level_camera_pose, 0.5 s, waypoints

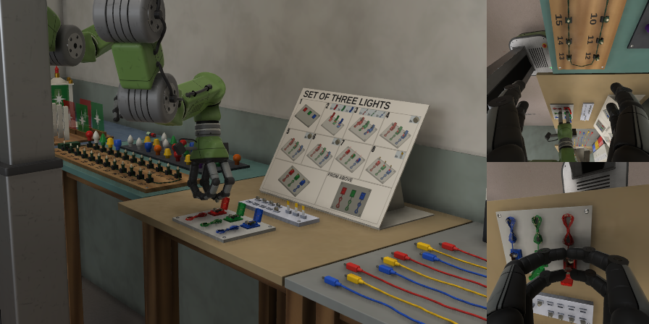R -75 448 1626, 5 97 -24, -60 22 77, 0, tips 18 -8 130, 18 6 130, -18 10 132, -18 -11 131. L -264 289 1929, 21 93 -31, 82 0 57, 126, tips 18 74 147, 18 -74 147, -18 -74 147, -18 74 147. Base. Camera 489, 0 21 98, 100 0 0
R481612656505597476440522577000t500500500i500500500m500500500r500500500 L434572732521593469582500557126t500500500i500500500m500500500r500500500 B500500500

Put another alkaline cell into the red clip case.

R481615656504597476440521577000t500501500i500498499m500495498r500504499
